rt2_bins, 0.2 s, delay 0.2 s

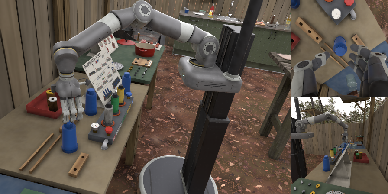R 707 300 204, -1 0 -100, -50 86 0, 61, tips 0 -43 176, 30 41 178, 0 42 178, -30 41 178. Base. Camera 476 1195 813, -10 -87 -48, -99 5 12

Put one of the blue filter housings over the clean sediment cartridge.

0 128 128 128 128 128 128 151 128 128 128 128 128 128 128 128 128 128 128 128 128 128 128
